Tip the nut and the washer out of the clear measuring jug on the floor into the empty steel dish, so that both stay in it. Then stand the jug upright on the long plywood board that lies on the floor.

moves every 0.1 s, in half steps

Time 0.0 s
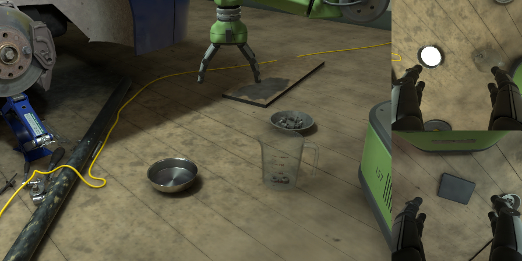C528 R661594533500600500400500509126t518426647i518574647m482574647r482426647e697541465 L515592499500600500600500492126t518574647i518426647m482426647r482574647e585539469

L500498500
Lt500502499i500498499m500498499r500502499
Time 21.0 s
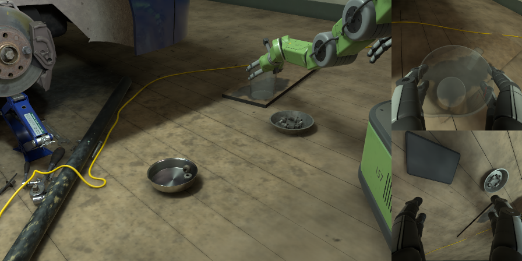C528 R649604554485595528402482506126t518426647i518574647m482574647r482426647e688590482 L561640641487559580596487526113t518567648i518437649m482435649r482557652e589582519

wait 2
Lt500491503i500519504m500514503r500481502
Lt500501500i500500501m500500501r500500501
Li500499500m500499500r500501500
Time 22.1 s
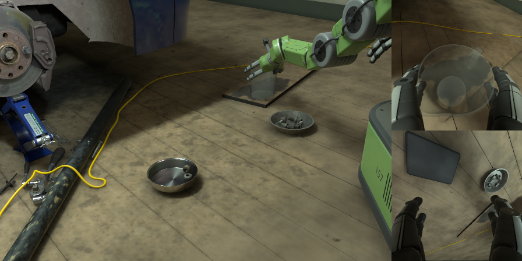C528 R649604554485595528402482506126t518426647i518574647m482574647r482426647e688590482 L561640641487559580596487526126t518576646i518429648m482428647r482567649e589583519

Lt500501499i500495498m500497499
L500496500t500499500i500499500r500501500
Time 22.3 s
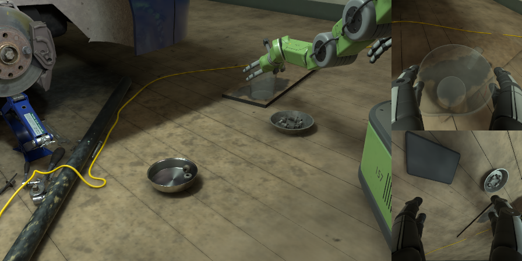C528 R649604554485595528402482506126t518426647i518574647m482574647r482426647e688590482 L561640641487559580596487526126t518579645i518422645m482425646r482576645e589583519

Lm500499499
Lr500500501
Li500501500r500500499
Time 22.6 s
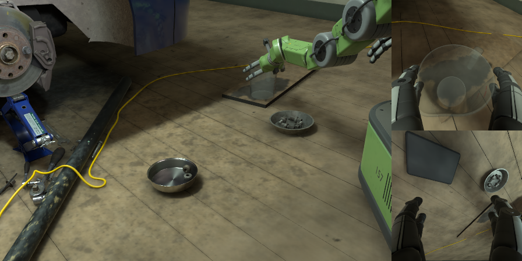C528 R649604554485595528402482506126t518426647i518574647m482574647r482426647e688590482 L561640641487559580596487526126t518577645i518422645m482424645r482577646e589582519

L500490494t500503498i500497497m500495497r500504497
L501474483t500509494i500491494m500490494r500510493
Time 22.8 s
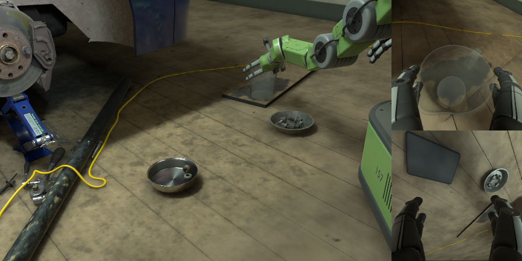C528 R649604554485595528402482506126t518426647i518574647m482574647r482426647e688590482 L561639640487559580596487525126t518579643i518422644m482421644r482578644e590583519

L506454466t500510493i500489493m500489493r500511493
L508436451
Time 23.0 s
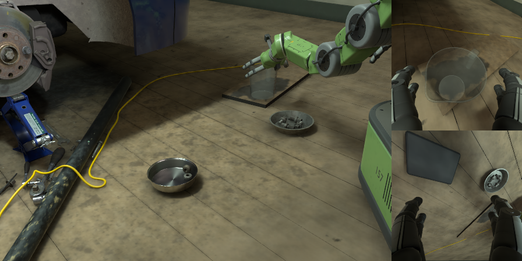C528 R649604554485595528402482506126t518426647i518574647m482574647r482426647e688590482 L561635637487559580596487526126t518585639i518416640m482416640r482584640e591588514

L511424441
L511420438t500501500i500499499m500499499
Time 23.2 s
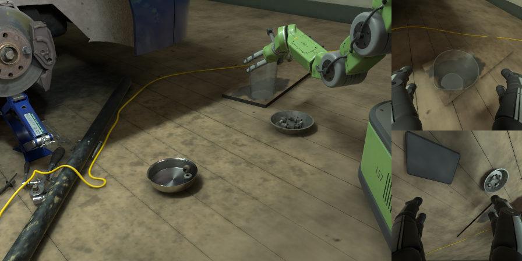C528 R649604554485595528402482506126t518426647i518574647m482574647r482426647e688590482 L562625629486559580596487526126t518588637i518412638m482412638r482588638e592592507

L510428447
L506444461
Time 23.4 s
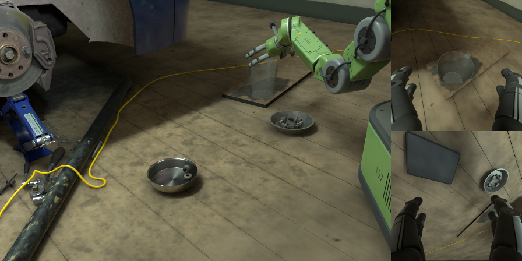C528 R649604554485595528402482506126t518426647i518574647m482574647r482426647e688590482 L563620625486559580596487526126t518588638i518412638m482412638r482588638e594595502

L505464475
hold
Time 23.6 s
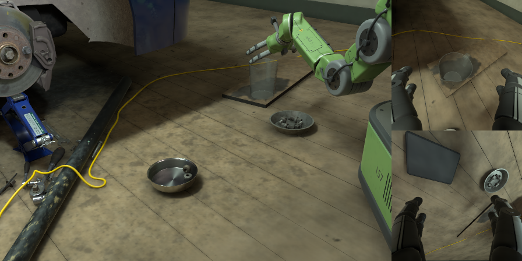C528 R649604554485595528402482506126t518426647i518574647m482574647r482426647e688590482 L564615622486559580596487526126t518588638i518412638m482412638r482588638e594596500

hold
hold
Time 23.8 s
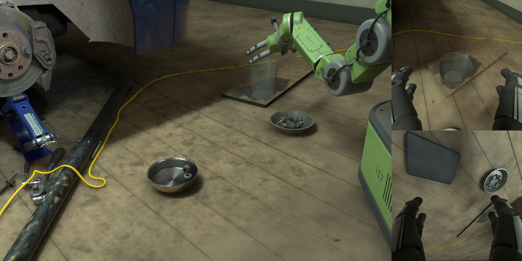C528 R649604554485595528402482506126t518426647i518574647m482574647r482426647e688590482 L564615622486559580596487526126t518588638i518412638m482412638r482588638e594596500

hold
hold
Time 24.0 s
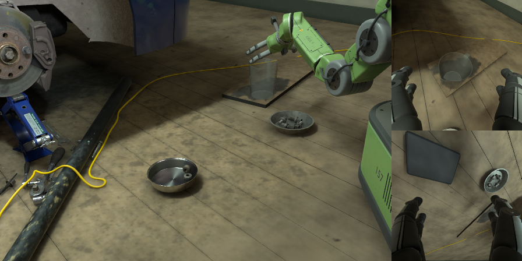C528 R649604554485595528402482506126t518426647i518574647m482574647r482426647e688590482 L564615622487559580596487526126t518588638i518412638m482412638r482588638e594596500

hold
hold
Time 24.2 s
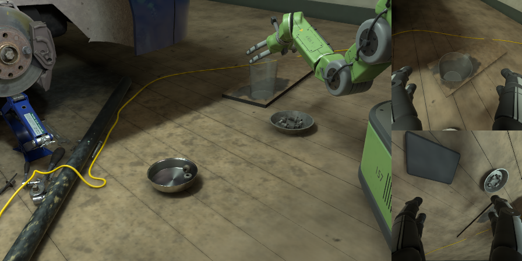C528 R649604554485595528402482506126t518426647i518574647m482574647r482426647e688590482 L564615622487559580596487526126t518588638i518412638m482412638r482588638e594596500

hold
hold
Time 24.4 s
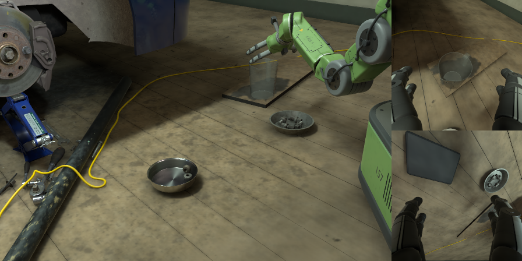C528 R649604554485595528402482506126t518426647i518574647m482574647r482426647e688590482 L564615622487559580596487526126t518588638i518412638m482412638r482588638e594596500

done
